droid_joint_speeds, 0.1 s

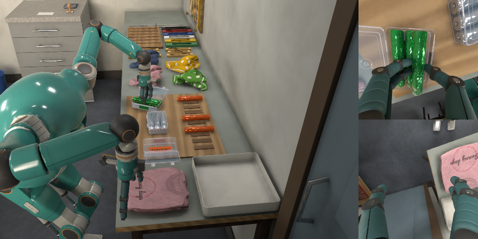R joints 152 98 -103 101 -69 99 122, 475 -380 221, 0 0 -100, 0 100 0, 126, tips 0 -75 146, 12 74 147, -12 74 147. L joints 100 130 -82 131 -77 69 -77, 330 439 59, 1 -2 -100, -19 -98 2, 23, tips 0 20 145, 12 -20 146, -12 -19 146. Torso joints 326. Base. Camera 695 -1035 933, -10 83 -55, 99 14 2

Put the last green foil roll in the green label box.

[0.00, -0.01, 0.00, -0.01, 0.00, 0.00, 0.00, 0.00, 0.000, 0.000, 0.000, 0.000, 0.000, 0.000, 0.000, 0.000, 0.000, 0.00, 0.05, 0.01, 0.13, -0.05, -0.10, 0.10, 0.94, 0.000, 0.037, 0.020, 0.000, -0.025, 0.011, 0.000, -0.014, 0.011, 0.000, 0.000, 0.000, 0.00]
